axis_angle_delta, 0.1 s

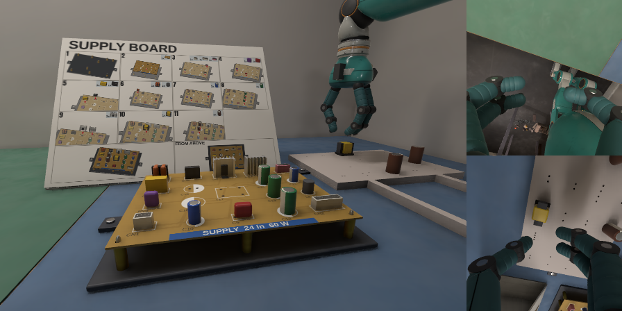R 617 -361 85, 0 0 -100, -95 -30 0, 30, tips 0 -24 146, 12 23 147, -12 23 147. L 272 326 202, 0 1 -100, 28 -96 -1, 43, tips 0 31 130, 12 -29 130, -12 -29 131. Base. Head -11 15. Camera 186 -18 149, 95 -19 -26, -19 -98 0

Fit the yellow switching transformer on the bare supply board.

right position: 1.1 -2.1 -0.9; rotation: 0.00 0.00 -1.00 13.5; gripper: 3.0; thumb: 0.0 0.0 0.0; index: 0.0 0.0 0.0; middle: 0.0 0.0 0.0
left position: 0.0 0.0 0.0; gripper: 4.3; thumb: 0.0 0.0 0.0; index: 0.0 0.0 0.0; middle: 0.0 0.0 0.0
base: 0.0 0.0 0.0
head: -0.1 0.0
